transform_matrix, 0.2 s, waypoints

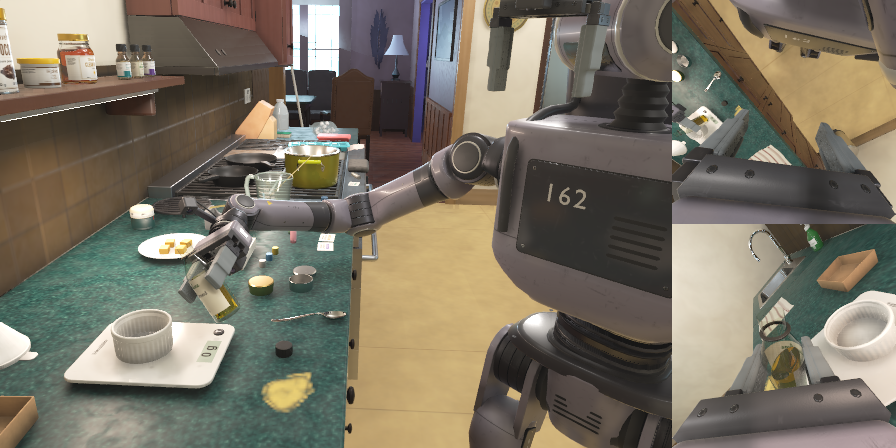R 541 -413 124, 73 63 -25, 43 -72 -55, 48. L 275 -50 438, 0 0 -100, 0 100 0, 94. Camera 858 239 468, -64 -70 -33, -74 67 2
right matrix: 0.525 0.430 0.734 0.541 -0.296 -0.716 0.632 -0.413 0.797 -0.550 -0.249 0.124; gripper: 0.048
left matrix: -1.000 -0.001 0.002 0.275 -0.001 1.000 -0.001 -0.050 -0.002 -0.001 -1.000 0.438; gripper: 0.094

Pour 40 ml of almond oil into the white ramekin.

right matrix: 0.600 0.380 0.704 0.555 -0.406 -0.614 0.677 -0.407 0.690 -0.692 -0.214 0.122; gripper: 0.039
left matrix: -1.000 -0.002 0.001 0.275 -0.002 1.000 -0.002 -0.050 -0.001 -0.002 -1.000 0.438
